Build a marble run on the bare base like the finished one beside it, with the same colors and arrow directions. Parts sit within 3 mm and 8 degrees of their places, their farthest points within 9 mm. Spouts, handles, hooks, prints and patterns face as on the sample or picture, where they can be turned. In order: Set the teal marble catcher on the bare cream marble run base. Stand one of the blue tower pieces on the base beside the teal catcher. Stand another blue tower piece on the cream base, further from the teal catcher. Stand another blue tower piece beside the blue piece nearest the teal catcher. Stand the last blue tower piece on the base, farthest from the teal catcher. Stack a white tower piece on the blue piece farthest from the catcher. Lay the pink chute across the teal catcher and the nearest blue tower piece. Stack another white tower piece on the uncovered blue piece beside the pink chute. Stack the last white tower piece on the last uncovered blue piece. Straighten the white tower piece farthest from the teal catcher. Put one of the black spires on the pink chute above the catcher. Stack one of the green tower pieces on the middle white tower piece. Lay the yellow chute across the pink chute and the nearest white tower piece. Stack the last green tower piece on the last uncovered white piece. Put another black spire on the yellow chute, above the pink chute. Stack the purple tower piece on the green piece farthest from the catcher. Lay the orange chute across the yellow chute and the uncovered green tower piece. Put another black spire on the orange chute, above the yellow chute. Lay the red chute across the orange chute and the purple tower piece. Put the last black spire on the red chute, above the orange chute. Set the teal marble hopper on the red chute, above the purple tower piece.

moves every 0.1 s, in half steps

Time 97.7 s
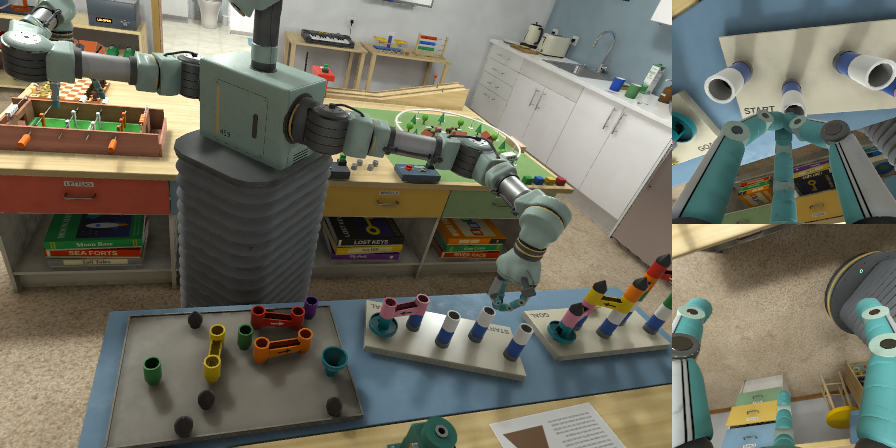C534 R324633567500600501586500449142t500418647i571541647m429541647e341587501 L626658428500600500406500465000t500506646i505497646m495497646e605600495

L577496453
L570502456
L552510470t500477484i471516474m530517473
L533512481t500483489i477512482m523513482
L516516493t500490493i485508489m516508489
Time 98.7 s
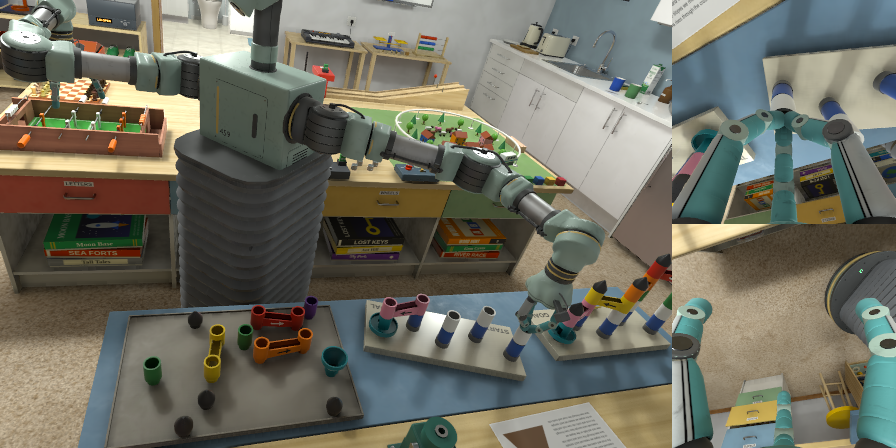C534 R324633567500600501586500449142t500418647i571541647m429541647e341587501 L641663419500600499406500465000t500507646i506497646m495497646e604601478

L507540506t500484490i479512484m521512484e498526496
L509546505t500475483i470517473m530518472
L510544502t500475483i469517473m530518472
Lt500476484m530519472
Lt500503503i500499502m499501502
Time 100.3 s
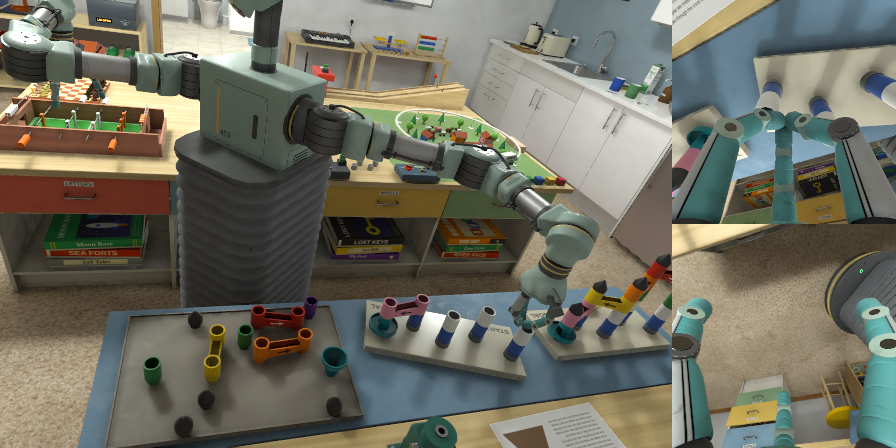C534 R324633567500600501586500449142t500418647i571541647m429541647e341587501 L634660419501600500406500465006t500513644i510495644m491495644e604600483

L358494500e503514540
L344498499501494502500i508495501e501518526
L336498500501494502500e499522513
L334498501501492502500e498520496
L332498500501492502500e497522477
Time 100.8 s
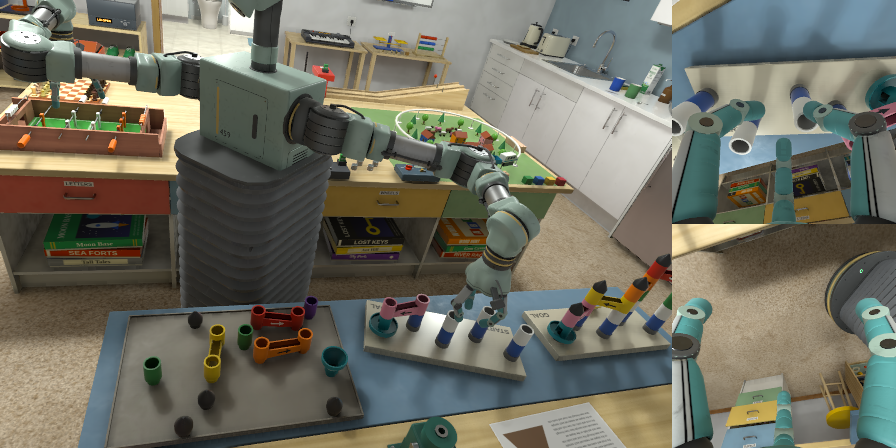C534 R324633567500600501586500449142t500418647i571541647m429541647e341587501 L602660419501600500408501461044t500530647i526485647m474485647e604604489

L333498499501492502500e495524465
L333496499499492503500e493524449
L336496500499490503500e491514434
L334498501501490502500e487512416
L334498501501490502500e478504396
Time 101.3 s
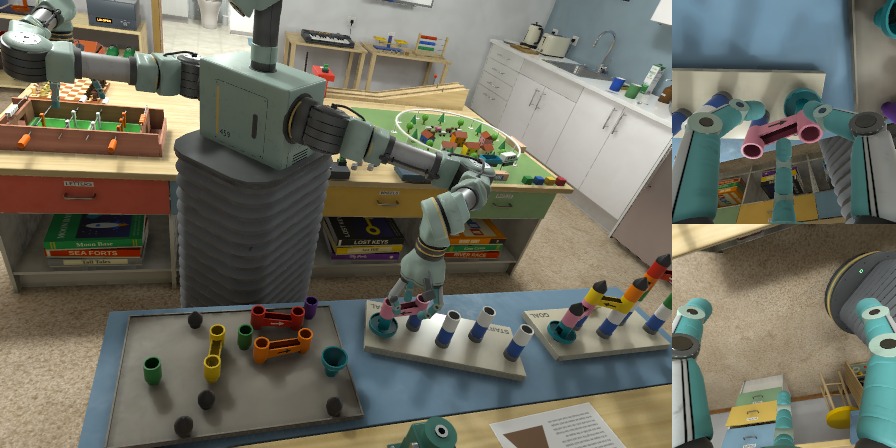C534 R324633567500600501586500449142t500418647i571541647m429541647e341587501 L567660418501600500411500455044t500530647i526485647m474485647e603608478

L335500499501490502500e469498380
L335504499501490502500
L338510500501490502500
L338514500501490502500
L338518500499490503500
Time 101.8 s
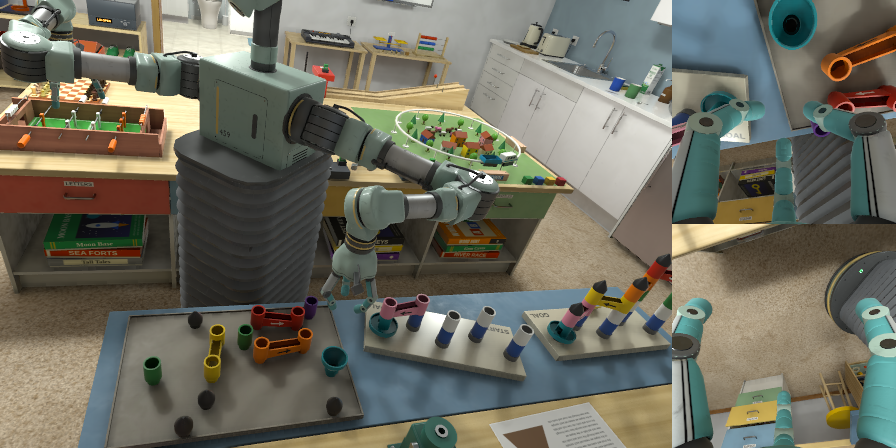C534 R324633567500600501586500449142t500418647i571541647m429541647e341587501 L532661417501600501414501449044t500530647i526485647m474485647e594602449

L336520500499490503500
L336522500501490502500
L334522501502490504500e343444357
L333522499502492504500
L333522499500492504500
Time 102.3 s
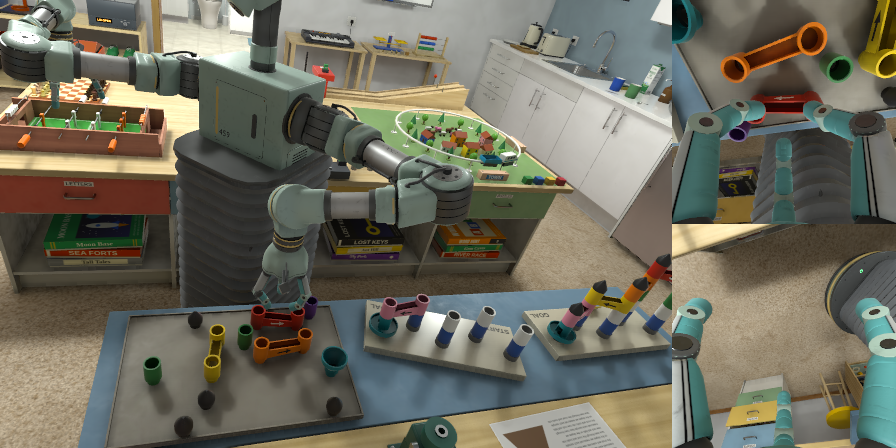C534 R324633567500600501586500449142t500418647i571541647m429541647e341587501 L497666417501600501417501444044t500530647i526485647m474485647e565588418

L336522500501494502500
L341520501499494503500
L356518500501494502500
L376514500
L406510500
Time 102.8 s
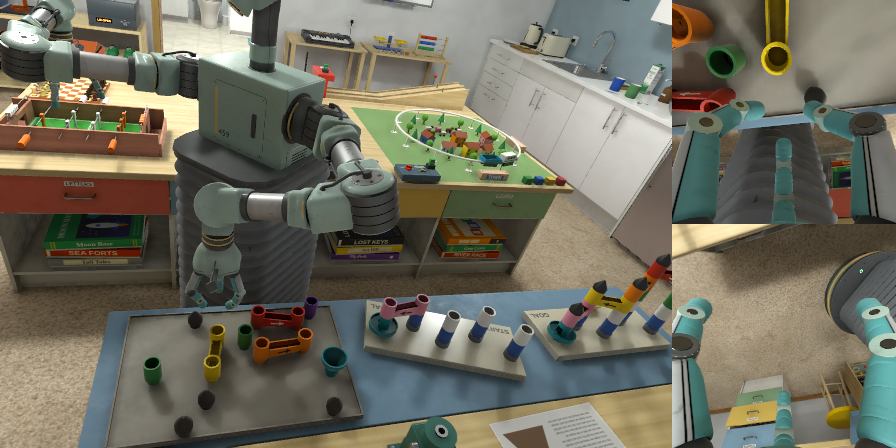C534 R324633567500600501586500449142t500418647i571541647m429541647e341587501 L467670417501600501420501440044t500530647i526485647m474485647e530589403

L435506501
L463504501
L485500500499500503500
hold
hold
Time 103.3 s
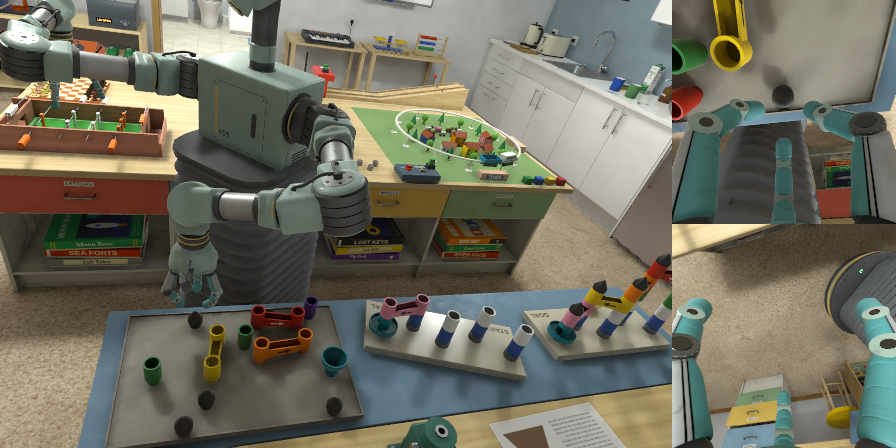C534 R324633567500600501586500449142t500418647i571541647m429541647e341587502 L455672416500600501420501440044t500530647i526485647m474485647e521591402

hold
L503498501
hold
L504500500
hold
hold
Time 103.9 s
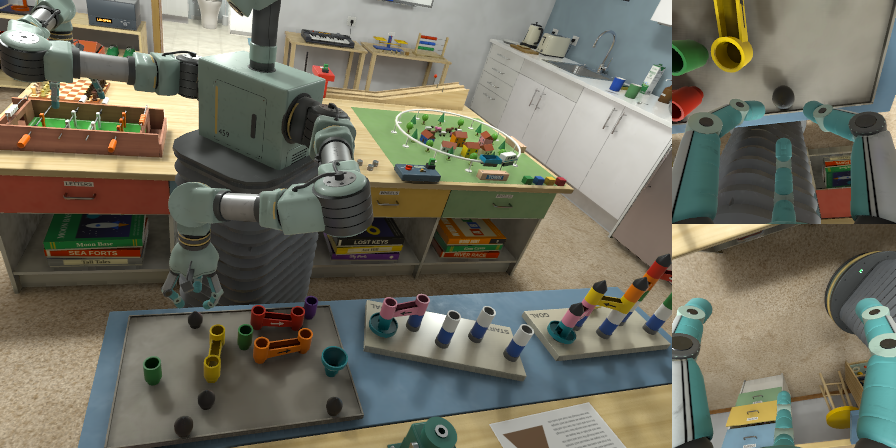C534 R324633567500600501586500449142t500418647i571541647m429541647e341587502 L456672416500600501420500440044t500530647i526485647m474485647e521591402

hold
L504516500e489506500
L504534498497500499500
L502550499
L502554499
L503556501
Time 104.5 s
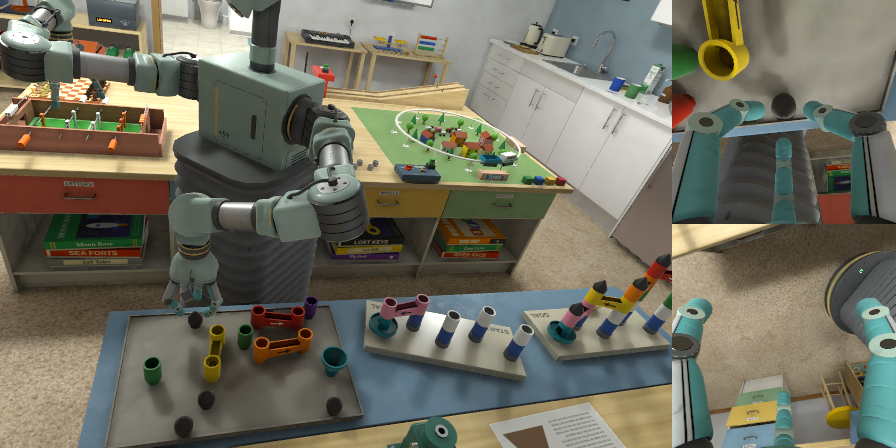C534 R324633567500600501586500449142t500418647i571541647m429541647e341587502 L456679416500600500420500440044t500530647i526485647m474485647e520594402

L503552501t500495500i496502500m504503500
L503540501t500488500i489506500m510506500
L503524501t500495498i493504497m508505497
L503510501t500498500i498501500m503502500
Lt500496499i496502499m505503498
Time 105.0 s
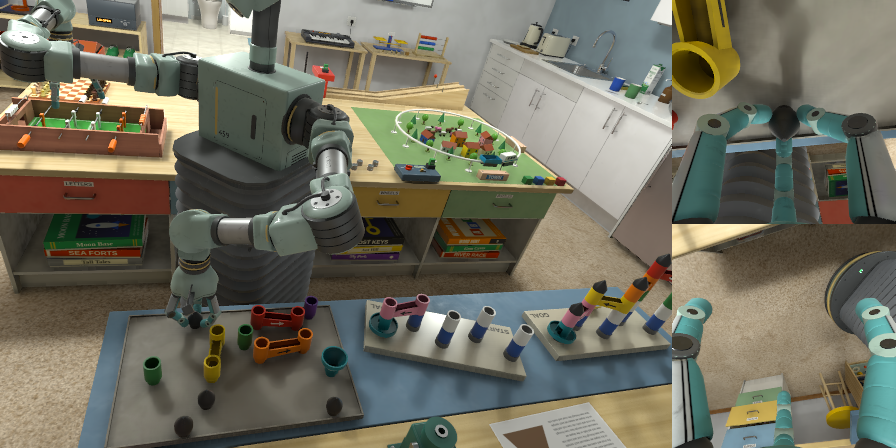C534 R324633567500600501586500449142t500418647i571541647m429541647e341587502 L456687416500600500420500440029t500524646i520489646m481489646e519600401

Lt500487496i485508494m515508493
L503496501t500480491i476514486m524514486
L506476499t500478489i474516483m526515483
L514448498m525515484
L540416496i475515484
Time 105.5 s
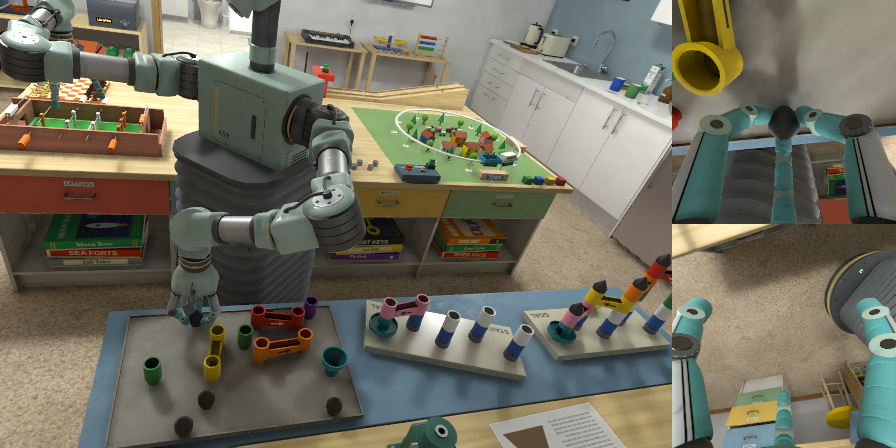C534 R324633567500600501586500449142t500418647i571541647m429541647e341587502 L457684416500600500420500440025t500521646i518489646m483490646e520598401

L570398491
L611408488
L640428486
L661452492
L666464494e668486574
